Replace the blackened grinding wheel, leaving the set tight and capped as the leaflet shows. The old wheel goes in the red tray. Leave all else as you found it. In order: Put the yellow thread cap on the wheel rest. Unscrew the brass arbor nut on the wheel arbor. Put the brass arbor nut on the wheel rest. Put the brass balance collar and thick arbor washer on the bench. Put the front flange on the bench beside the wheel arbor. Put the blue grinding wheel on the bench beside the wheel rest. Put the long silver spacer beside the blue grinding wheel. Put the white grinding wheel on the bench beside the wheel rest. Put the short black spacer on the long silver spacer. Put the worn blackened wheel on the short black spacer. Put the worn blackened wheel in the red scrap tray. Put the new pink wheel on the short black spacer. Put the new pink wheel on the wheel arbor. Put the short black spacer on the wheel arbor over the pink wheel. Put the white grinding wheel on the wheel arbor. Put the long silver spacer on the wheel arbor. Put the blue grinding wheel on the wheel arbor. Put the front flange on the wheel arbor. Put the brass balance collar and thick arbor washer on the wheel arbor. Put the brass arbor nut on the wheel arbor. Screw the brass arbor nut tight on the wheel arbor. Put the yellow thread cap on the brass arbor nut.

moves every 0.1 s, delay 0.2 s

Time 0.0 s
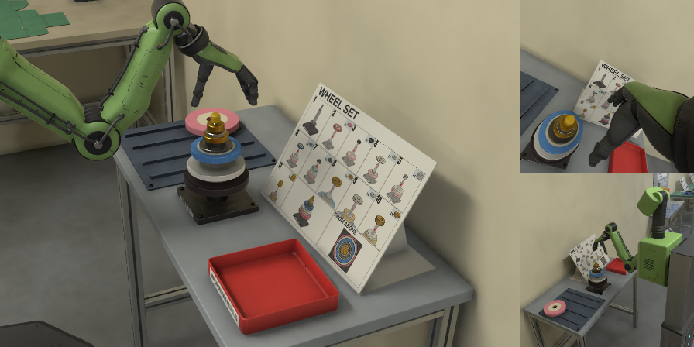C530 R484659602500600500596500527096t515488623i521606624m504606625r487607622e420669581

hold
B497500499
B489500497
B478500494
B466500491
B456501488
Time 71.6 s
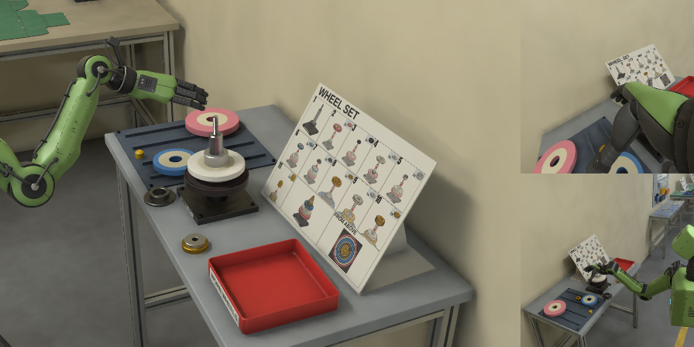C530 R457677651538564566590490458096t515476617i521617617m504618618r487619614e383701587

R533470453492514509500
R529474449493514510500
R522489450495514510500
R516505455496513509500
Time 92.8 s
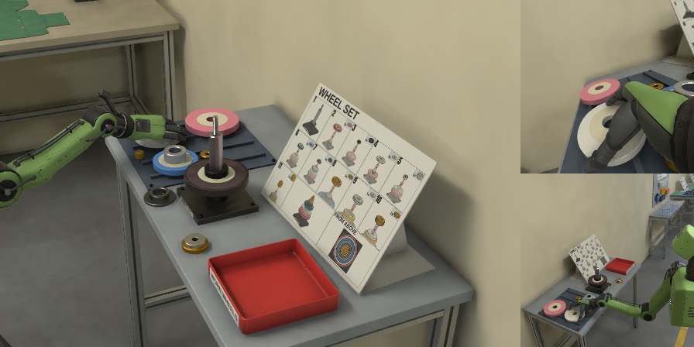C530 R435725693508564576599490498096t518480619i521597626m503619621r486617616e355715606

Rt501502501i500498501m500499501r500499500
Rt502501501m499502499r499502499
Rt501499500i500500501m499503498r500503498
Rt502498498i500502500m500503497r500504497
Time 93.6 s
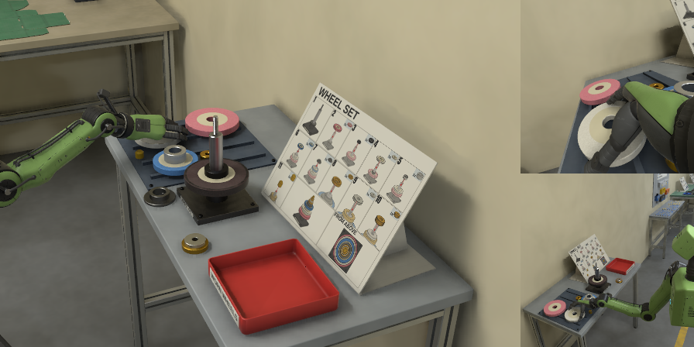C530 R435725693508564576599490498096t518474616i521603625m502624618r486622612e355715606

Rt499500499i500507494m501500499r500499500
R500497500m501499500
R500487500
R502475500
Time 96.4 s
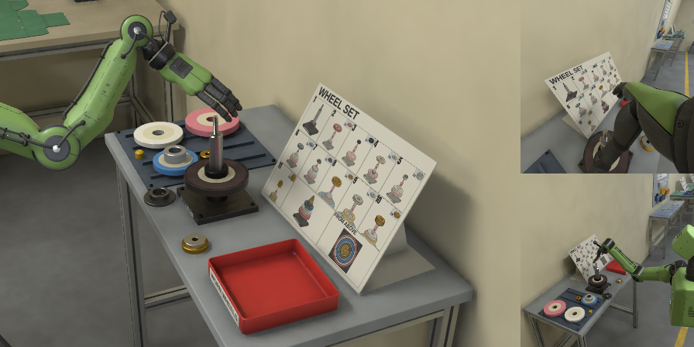C530 R478667616539584538569500428096t516467610i521626610m504627611r487627607e400678582

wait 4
Rm500499500
Rt500503503i499497504m499489504r500496503
Rt501508507i496490508m499457504r500473509
Rt502514510i495483511m501427482r501429494
Rt499517510i496483510m503433462r502422467
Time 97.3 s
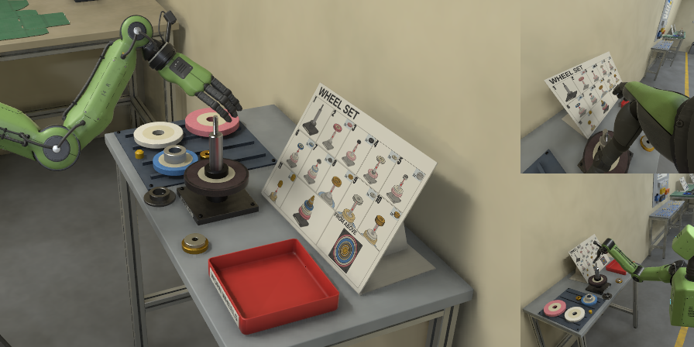C530 R478667616539584538570500428096t516468610i521626611m504624612r487626608e400678582

Rt500513507i498489506r503446454
Rr502482467
Rt499503501m500498493
Rt499501500m500499496r501500494
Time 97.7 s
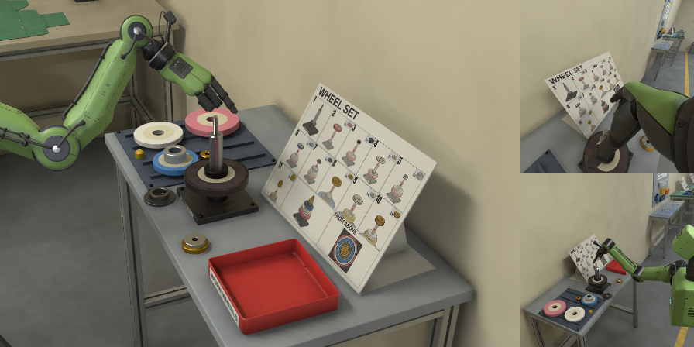C530 R478667616539584538570500428077t516485622i516608623m506546583r489543583e400678582

R500503500t499506502i499494502m500499497r500500496
R499512500t499509501i499488501
R499523500500501500500t500509501i500488501
R500534500500501500500i500496500
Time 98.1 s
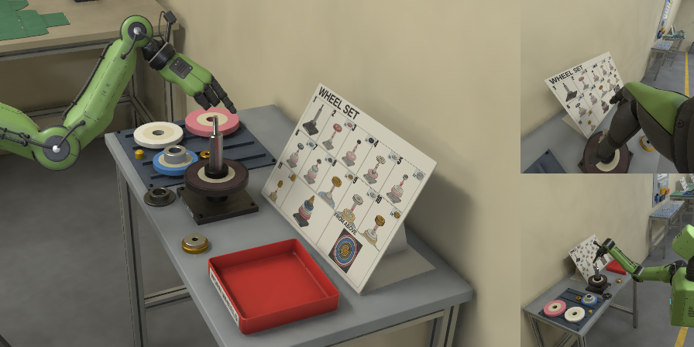C530 R478667616539584538570500428070t515489623i515605624m506544575r490540568e400679582

R500541500500501500500t500504500i500498500
R499544501t500501500i500497500
R499545501t500508501i500489501m500500498r500500498
R500545500500499500500t500501500i500499500m500500499r500500499
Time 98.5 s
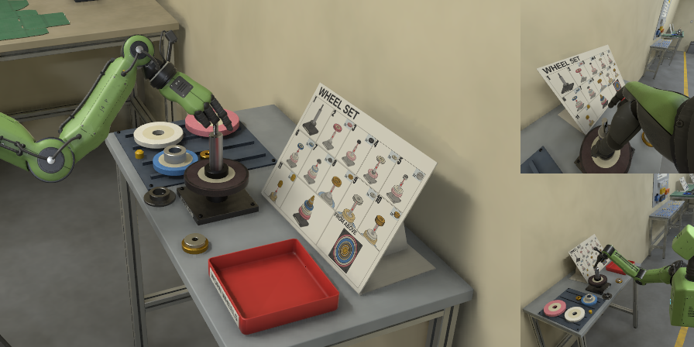C530 R478680616540584537568500427056t515498624i515594625m506543575r490540567e396685579

R500544500t500502500i500502500m500500501
R500538500500498500500m500500501r500500501
R500531500500498500500
R500522500
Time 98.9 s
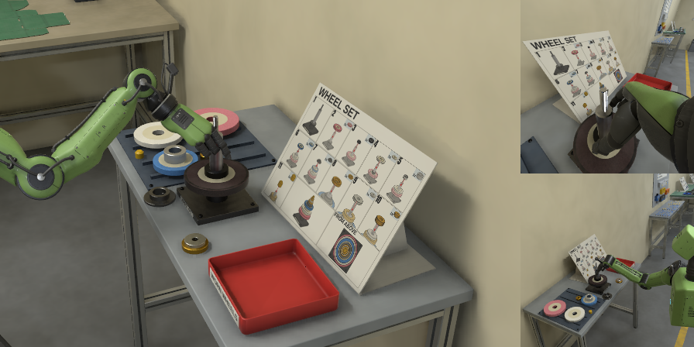C530 R478698616539584538569500428050t515502625i515590626m506543574r490540565e390693574

R499515500500499500500
hold
R500502500
hold
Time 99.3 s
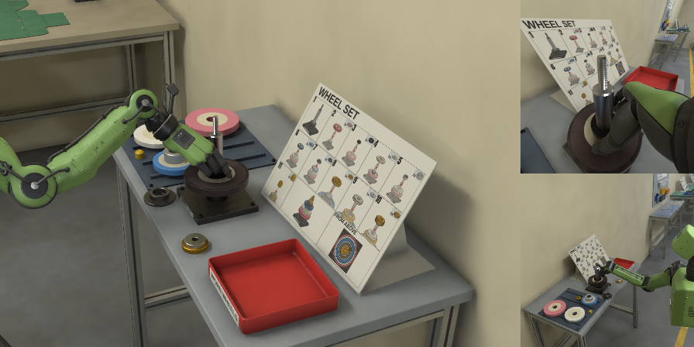C530 R478708616538584539571500429050t515502625i515591626m506543574r490540566e387697572

hold
Rt500504500i500495500
Rt500511500i500489500
Ri500489500
Rt500510500i500489500
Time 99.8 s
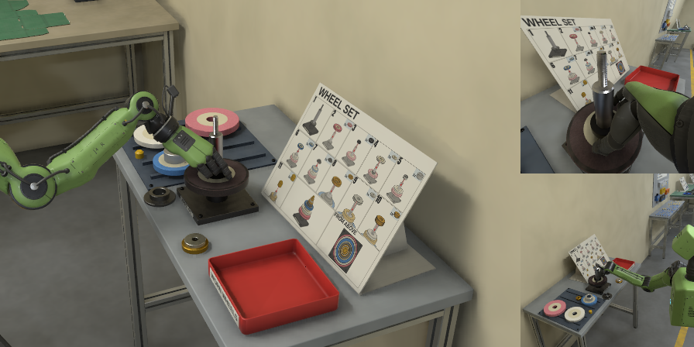C530 R478709616538584538571500429047t515504625i515589626m506543574r490540566e387697572

Rt500509500i500489500
Rt500498500i500499500
Rt500504499i501494499m500500499r500500499
Rt501510498i502489498m500500497r500500497
R499499501t501514498i502486498
R499493501i501487498m500500497r500500497
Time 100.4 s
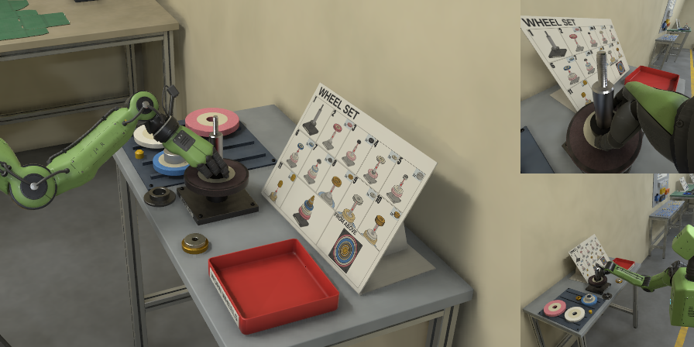C530 R478709616538584538571500429034t515512624i515580626m506543574r490540566e387697572

R499485501500501500500t501515499i501484498m500500497r500500497
R500473501500502499500m500500497
R499464501500502499500m500500497r500500497
R499459501500502500500
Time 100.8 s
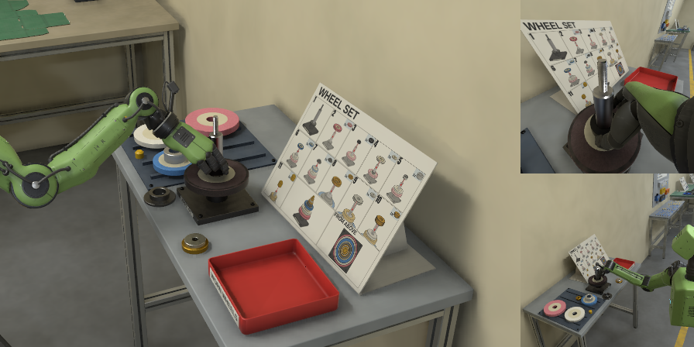C530 R478706616538584538570500429033t515514624i515579625m506544570r490540562e387696573

R500458500m500500497r500501497
R500458500500501500500
R499458500m500500497r500501498
R499458501
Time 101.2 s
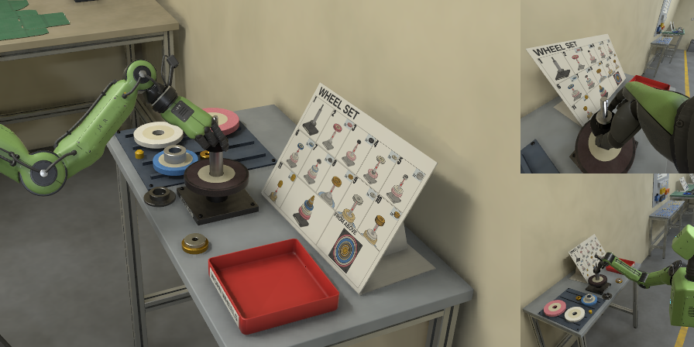C530 R478689616540584537568500427033t514514625i515579626m506544566r490541558e392690576

R499457501500499500500t502515498m500501498r500501498
R498456503500497500500
R493461510500495500500
R481481525500491500500
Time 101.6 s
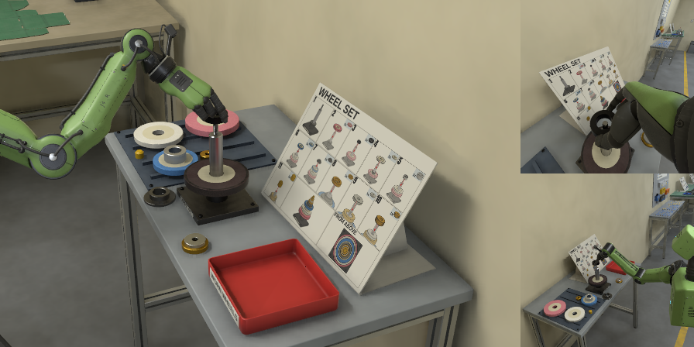C530 R478672616539584538569500428033t515514625i515579626m506544564r490542556e397682580

R471504539500488500500
R467522545500486500500
R467530545500485500500
R468535544500484500500
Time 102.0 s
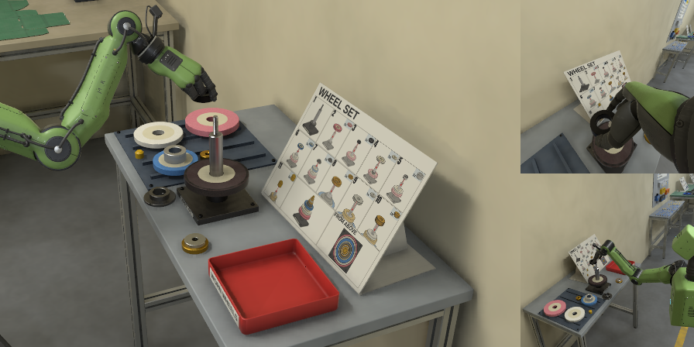C530 R469667628534584543578500438033t515514625i515579626m506545563r490542556e398681587

R470539542500485500500
R474544537500486500500
R478550530500488500500
R484554521501490500500
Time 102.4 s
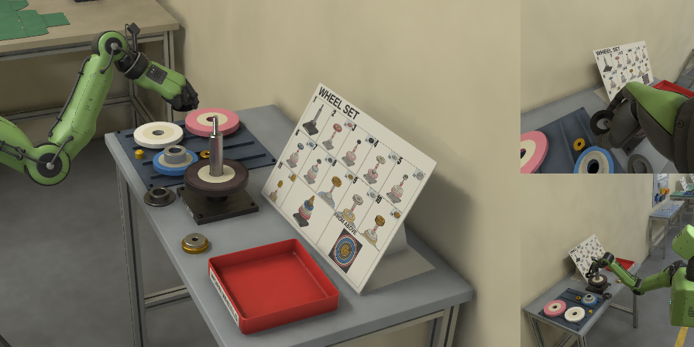C530 R457682645524584549590500456033t515514625i515579626m506545563r490542556e389694593

R490551514501493500500
R495540507
R498526503500498500500
R499512501
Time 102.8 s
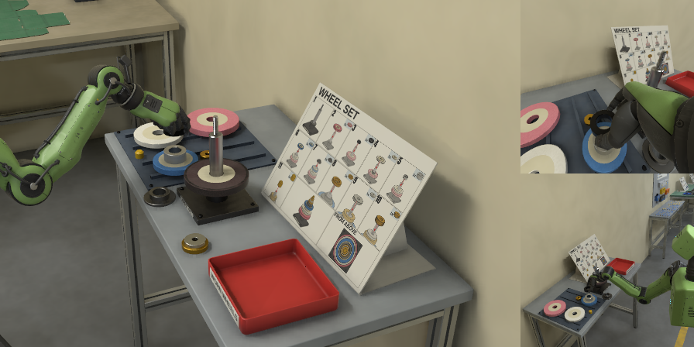C530 R451704653518584551595500468033t515514625i515579626m506545563r490542556e377705591

hold
R499499500
hold
hold
R500506499501500500500
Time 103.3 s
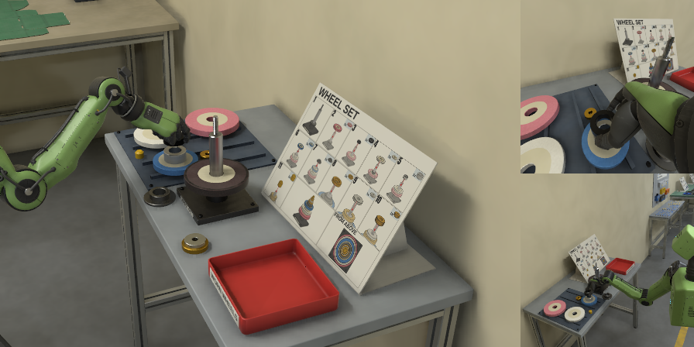C530 R450709653517584552595500469033t515514625i515579626m506545563r490542556e375708590

R500513499
R500515498
R500510499501500500500
R500505500
hold
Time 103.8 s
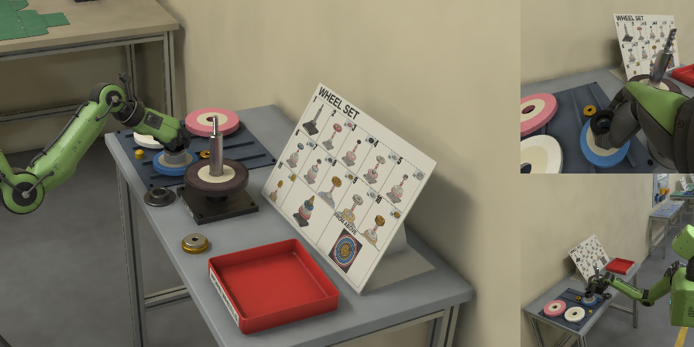C530 R451713653517583552595500469033t515514625i515579626m506545563r490542556e373709588

R499499500
hold
R499500500t501511499i501488499r500501500
Rt500504500i500496500r500501500
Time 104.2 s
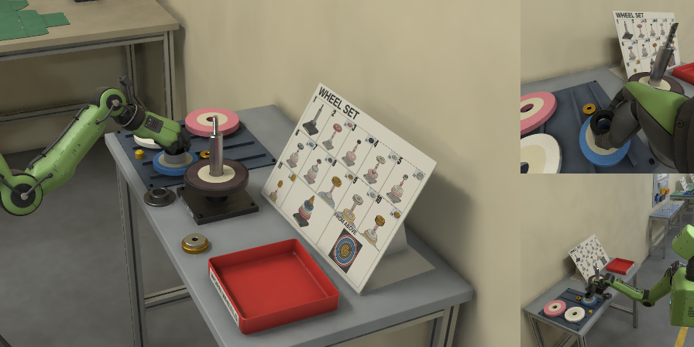C530 R451714653517583553595500468033t515514625i515579626m506545563r490542556e372710588

Rt500499500i500501500r500499500
Rt500498500i500502500r500499500
Rt500497500i500503500
Rt500496500i500504500
R500500500t500492500i500508500m500499505r500499504
Rm500500506r500499505
Rm500500506r500499505
Rt500499500m500500506r500499506
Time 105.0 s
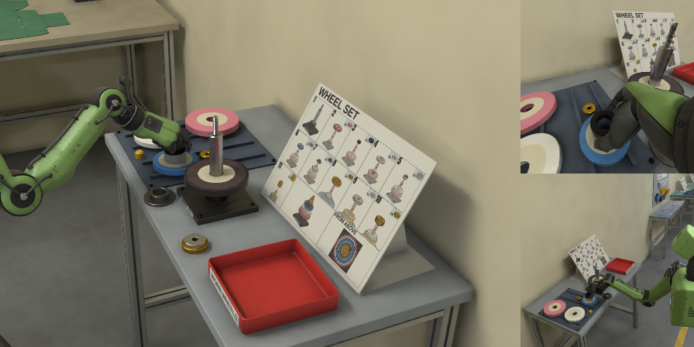C530 R450714653517583553595500469042t515508625i515585626m506544564r490542556e372710588

R500499500r500499505
R500493500m500500503
R500487500500501500500m500500502r500500502
R500485500
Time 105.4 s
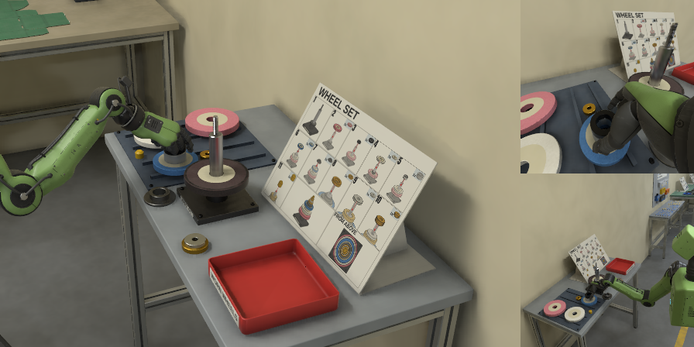C530 R451714653517583553595500468048t515504625i515589626m506544573r490540564e372710588

R500487500
R500491500
hold
hold
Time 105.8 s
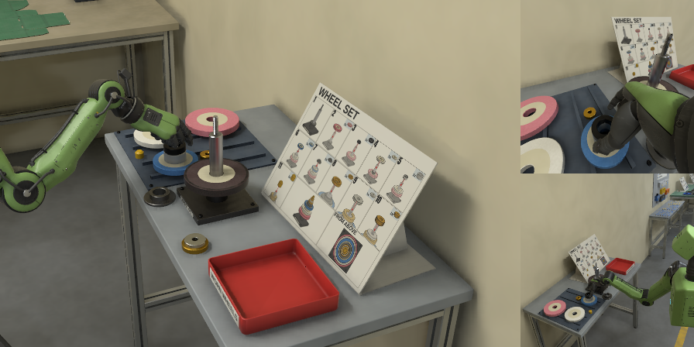C530 R451709653518583553595500467048t515504625i515589626m506544574r490540566e374708589

hold
Ri501501500
Rt500496500i502505500m499501511r500499505
Rt500490500i504511500m498509532r499501524
Rt501486499i505514499m498538547r498527550
Rt501488498i504510498m498559537r498555550
